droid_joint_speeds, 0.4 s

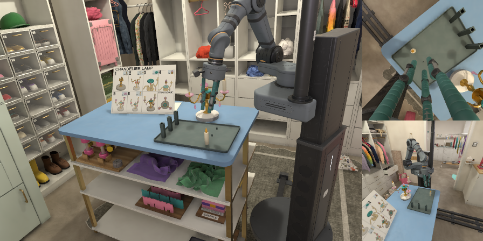R joints 17 -102 21 111 -18 43 139, 270 341 161, 9 19 -98, 87 47 17, 33. Torso joints 797. Base. Camera -483 1107 599, 71 -57 -41, -65 -75 -9

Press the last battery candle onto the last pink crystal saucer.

[-0.52, 0.45, 0.53, -0.56, 0.07, 0.49, -0.24, 0.74, 0.000, 0.000, 0.000, 0.000]
